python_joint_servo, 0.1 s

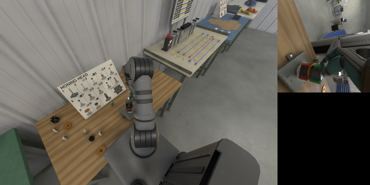R joints 44 40 15 96 -9 92 144, 313 -157 134, -4 47 -88, -100 -4 3, 0, tips 8 32 104, 14 50 105, 6 37 54. Torso joints 578. Base. Camera -9 104 762, 42 -43 -80, -72 -70 0
arm.servo_j([0.768, 0.701, 0.264, 1.680, -0.161, 1.602, 2.514])
arm.gripper.move(0.000)
arm.move_thumb(0.008, 0.032, 0.104)
arm.move_index(0.014, 0.050, 0.105)
arm.move_middle(0.006, 0.037, 0.054)
torso.move(0.578)
base.move(0.000, 0.000, 0.000)

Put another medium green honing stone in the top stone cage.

arm.servo_j([0.756, 0.713, 0.262, 1.692, -0.167, 1.583, 2.527])
arm.move_thumb(0.014, 0.038, 0.102)
arm.move_index(0.015, 0.043, 0.103)
torso.move(0.577)
